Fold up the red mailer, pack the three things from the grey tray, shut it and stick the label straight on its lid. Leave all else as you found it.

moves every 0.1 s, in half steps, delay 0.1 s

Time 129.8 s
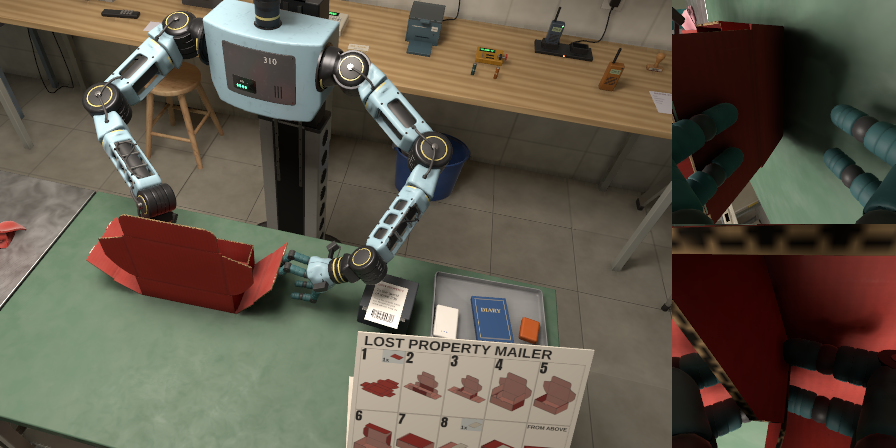C547 R404763449487598484597509480000t519493607i519506607m481506606r481493607e370691520 L484750435416552516551586490062t519539622i519461622m481461622r481538622e567693487

hold
R501502502497500502500
R501502502492500502500 L495498503501500502500
L474490503504500511500
R500502504 L451480502506502522500e474520487
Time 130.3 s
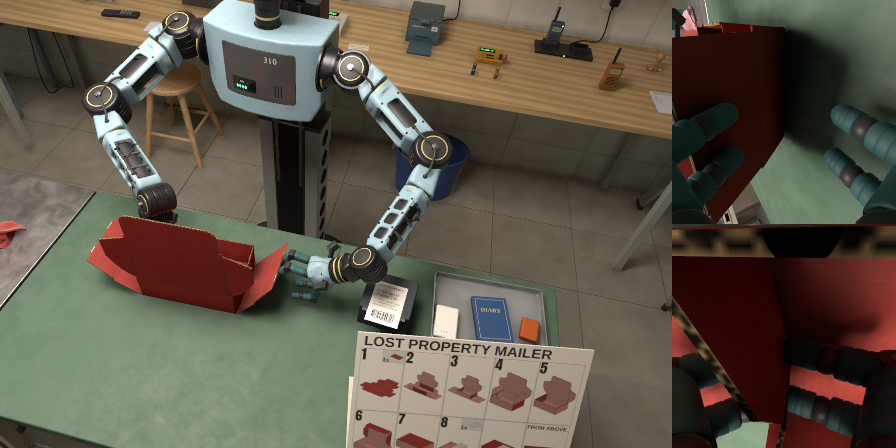C547 R404763449487598482597509480000t519493607i519506607m481506606r481493607e370691521 L484750435416551517550586490061t519539622i519461622m481461622r481538622e567693488

Rt500510493i500486489m500485485r500516484 L431476509506502527500e469526485
L423474514505500525500i500499500e471528489
L423478518503500517500i500499499e474528494
L430484519
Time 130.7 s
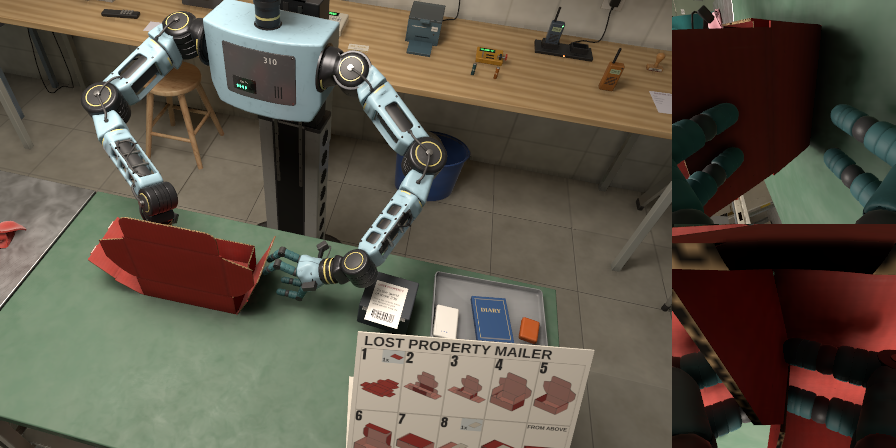C547 R404763449487597481597509479000t519493607i519506607m481506606r481493607e369691521 L475747436410540519539592492061t519539622i519462622m481461622r481538622e563696486

L450488512500500504500
L473494509
Lm500498500
hold
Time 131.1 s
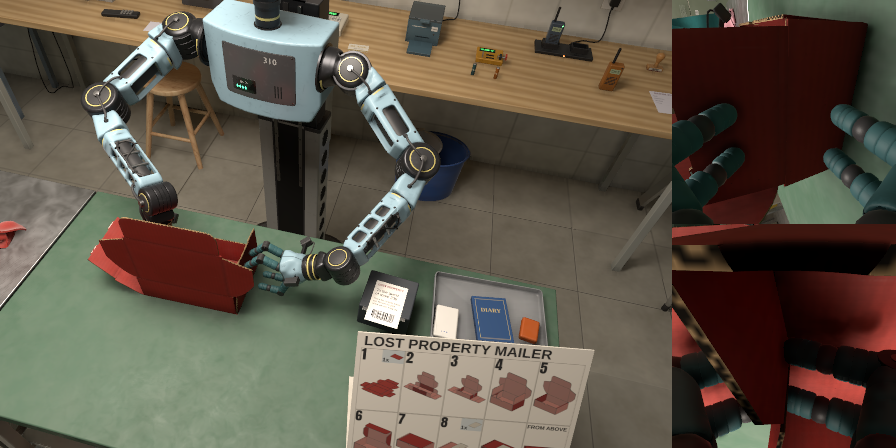C547 R404763449487597481597509479000t519493607i519506607m481506606r481493607e369691521 L466744437409536519535593493062t519539622i519461622m481462622r481538622e560699485

Lm500498500
Rt500509494i500486490m500485485 Lm500498500
Lm500498500
Lm500498500
L490498503499500498500m500498499
L474496503499502494500
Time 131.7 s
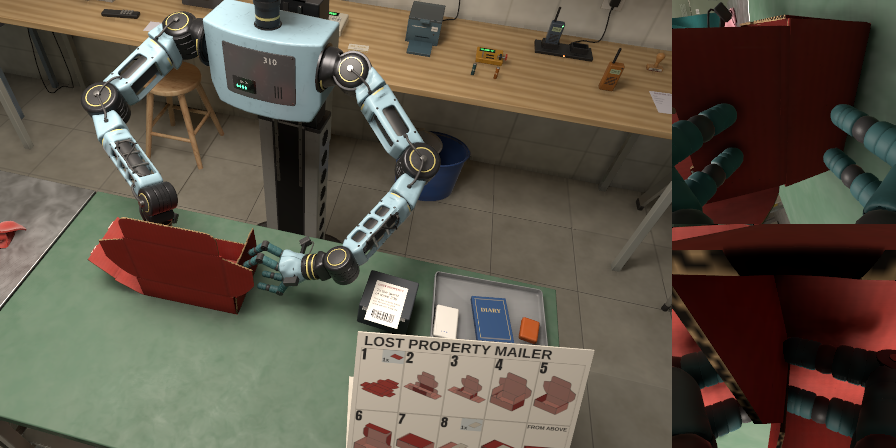C547 R404763449487597481597509479000t519493608i519506608m481506606r481493607e369691521 L466744438409536519535593493062t519539622i519461622m481461622r481538622e560699485

L458498507496502484500
L449502511493502472500
Rm500484484r500516483 L452506513491502459500i500500501
L464506509490500453500
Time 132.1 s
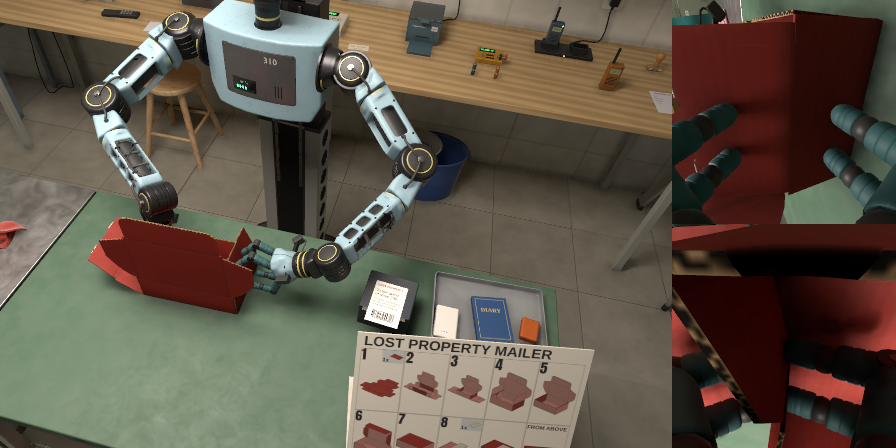C547 R404763449487597481597509479000t519493608i519506608m481506606r481493607e369691521 L461744438412543519542591491062t519539622i519461621m481460621r481538622e558699483

L474506508489500451500m500501501
L481506506487500452500
L487506505489500460500
L492504502491500473500
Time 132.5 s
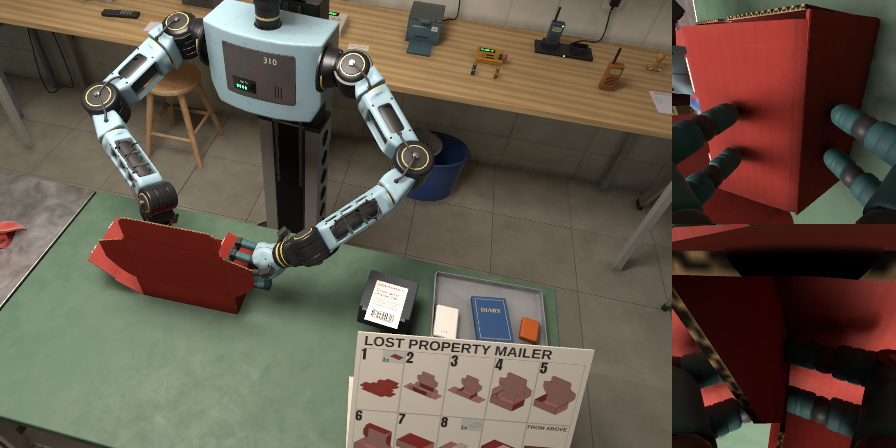C547 R404763449487597481597509479000t519493608i519506608m481506606r481493607e369691521 L456746439425564517563576487061t519539622i519462622m481460622r481539622e554693478

hold
hold
hold
hold
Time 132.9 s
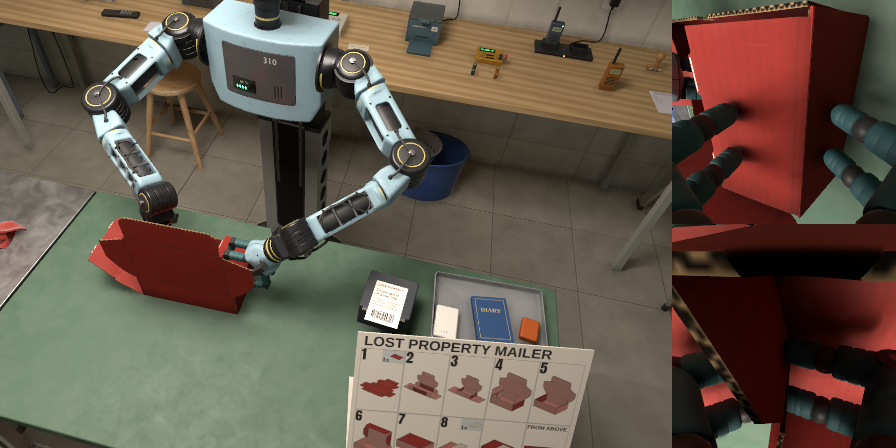C547 R404763449487597481597509479000t519493608i519506608m481506606r481493607e369691521 L455747439433573514571568484062t519539622i519461622m481461622r481539622e552690476

L495506503497500486500e484486488
L491510505494500473500t500498498i500501499m500502499r500499499
L489514504493500463500t500496499i500507499m500507499r500494499
L487518505490500458500t500491498i500515497m500515497r500486497
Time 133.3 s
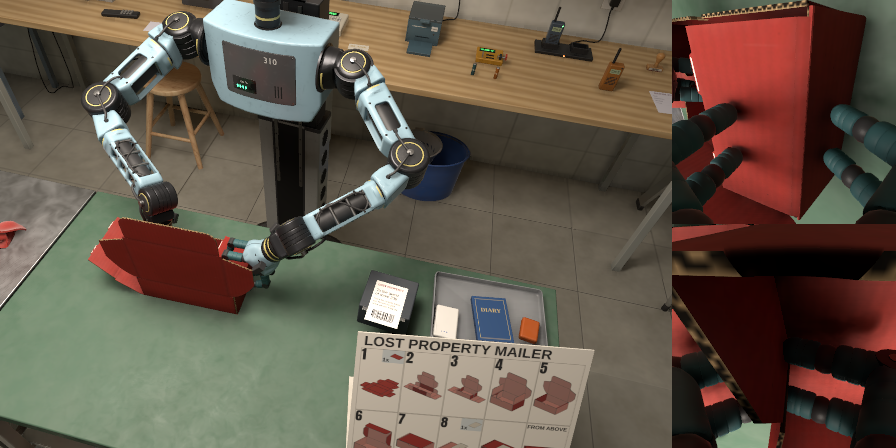C547 R404763449487597481597509479000t519493608i519506608m481506606r481493607e369691521 L455748439437577514575564483061t519538622i519461622m481461622r481538622e551689474

L489526504488500450500t500485496i500523493m500523493r500477493
L491532505486500446500t500486496i500522492m500522492r500478492
L490524503489498456500t500494498i500508497m500508497r500487495
Rm500484483 L492514502t500501499i500496500m500496500r500497497
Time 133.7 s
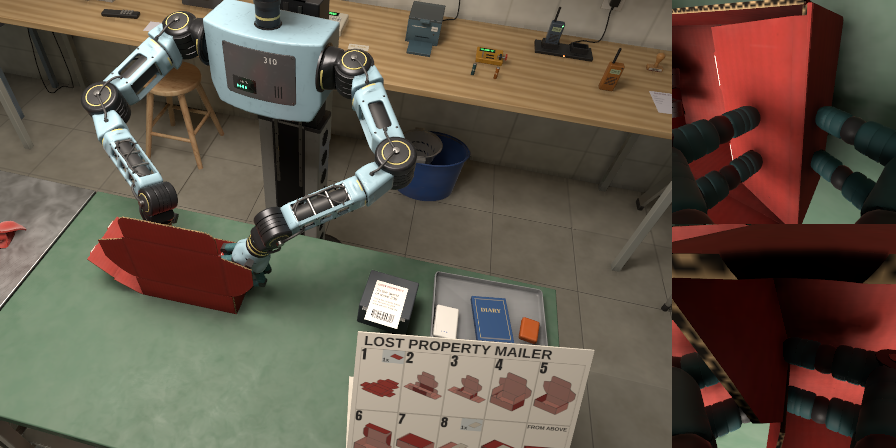C547 R404763449487597481597509479000t519492608i519506608m481506605r481493607e369691521 L454752439459591509589542481030t519526618i519480617m481480617r481525618e542685470

L493508504t500504500i500492502m500492502r500501500
hold
L497504504500502500500
Lt500503501i500496501m500496501r500502501
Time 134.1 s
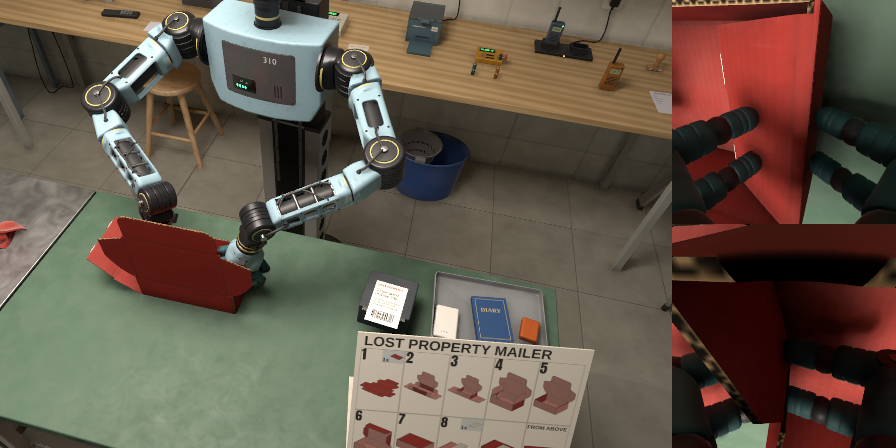C547 R403763449487597481597509479000t519492608i519506608m481506605r481493607e369691521 L454753439470595506593530481036t519528617i519475617m481475617r481526617e538684468

Lt500504501i500496501m500496501r500504501
hold
Lt500500498i500500498m500500498r500500498
L499502503499500498500
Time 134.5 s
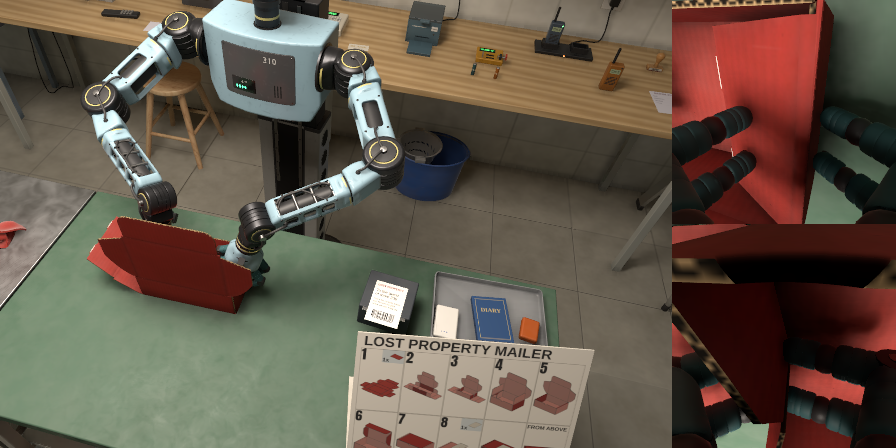C547 R403763449487597481597509479000t519492608i519506608m481506605r481493607e369691521 L454754439470595507593530480044t519531618i519471618m481471618r481530618e538684468

L497504504497500486500r500498498
L496506505493500472500t500498498i500502498m500502498r500497498e449484487
L499512503491500464500r500496498
L504516503490500462500
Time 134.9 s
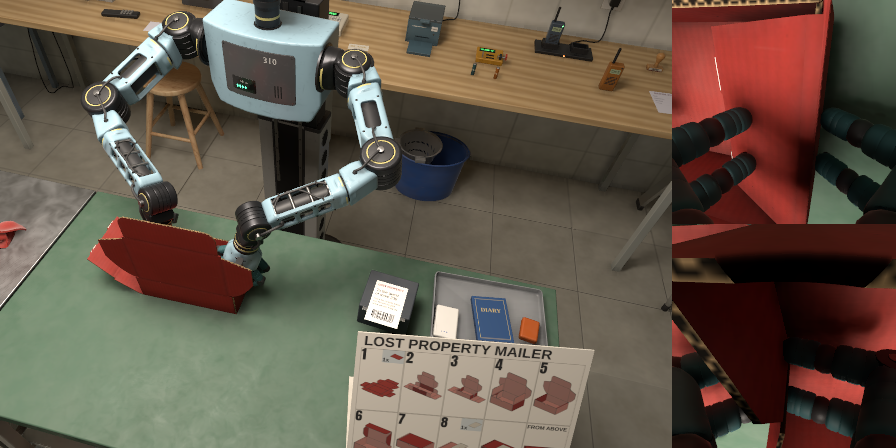C547 R404763449487597481597509479000t519492608i519506608m481506605r481493607e369691521 L454754440476597505595525480042t519530616i519472616m481472615r481530616e535683467

L509522500491500468500
L513524499494500473500
L515528498
L515530498499500489500t500498498i500502498m500502498r500497498
